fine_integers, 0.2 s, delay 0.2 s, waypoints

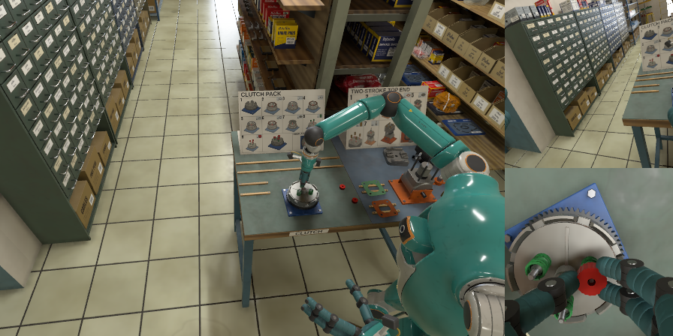R 528 -214 105, 2 -2 -100, 8 -100 2, 12, tips 0 -15 145, 12 14 146, -12 14 146. L 361 335 337, 81 -58 -7, -56 -75 -36, 126, tips 0 75 145, 12 -74 147, -12 -74 147. Base. Camera 445 679 1011, 23 -68 -70, -93 -36 4
52803,-21362,10491,31213,1315,260,1210,0,-1524,14472,1151,1395,14609,-1151,1396,14614,36085,33484,33697,19233,-10277,20155,12610,0,7515,14544,1151,-7410,14652,-1151,-7410,14652,0,0,0

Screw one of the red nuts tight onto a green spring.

52764,-21380,10510,31184,1880,249,1177,0,-1638,14482,1152,1511,14666,-1151,1498,14663,36121,33470,33678,19229,-10284,20162,12610,0,7516,14543,1152,-7410,14652,-1152,-7410,14652,-24,-39,6
